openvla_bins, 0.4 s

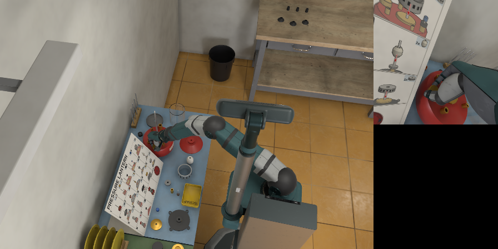R -180 120 1974, -7 64 77, -70 -58 42, 9, tips 23 29 124, 16 61 125, 6 45 62. Base. Camera 1763, 0 -58 -81

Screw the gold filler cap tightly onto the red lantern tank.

129 128 128 108 132 178 0 127 133 126 129 125 126 128 128 128 128 128 128
